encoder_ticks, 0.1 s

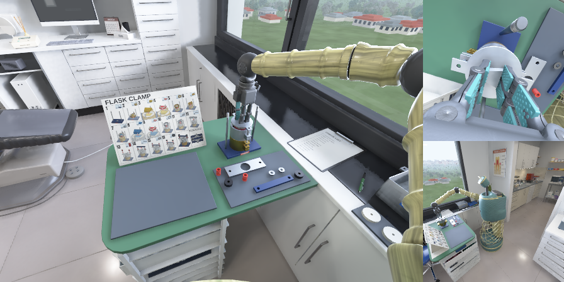R joints 115 36 58 86 -68 -76 -66, 849 -213 180, 0 0 -100, -95 -31 0, 22. Torso joints 543. Base. Head -5 40. Camera 135 -8 656, 76 -7 -64, -9 -100 0
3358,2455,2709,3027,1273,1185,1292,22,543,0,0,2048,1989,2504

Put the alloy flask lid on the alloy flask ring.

3356,2454,2707,3027,1273,1189,1293,0,543,0,0,2048,1988,2504
